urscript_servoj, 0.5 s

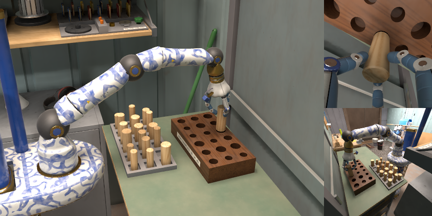R joints -4 55 -9 42 8 71 -91, 736 12 163, 21 0 -98, 1 100 0, 35, tips 0 -26 146, 22 13 146, -22 12 146. Torso joints 591. Base. Camera -35 -1300 989, 32 82 -48, 93 -36 0
servoj([-0.0775, 0.9684, -0.1586, 0.7302, 0.1352, 1.2364, -1.5862])
rq_move(192)
set_thumb([0.000, -0.026, 0.146])
set_index([0.022, 0.013, 0.146])
set_middle([-0.022, 0.012, 0.146])
set_torso([0.591])
set_base([0.000, 0.000, 0.0000])

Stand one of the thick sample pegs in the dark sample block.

servoj([-0.0822, 0.9819, -0.1511, 0.8368, 0.1320, 1.1109, -1.5907])
rq_move(219)
set_thumb([0.000, -0.016, 0.143])
set_index([0.010, 0.006, 0.141])
set_middle([-0.009, 0.005, 0.141])
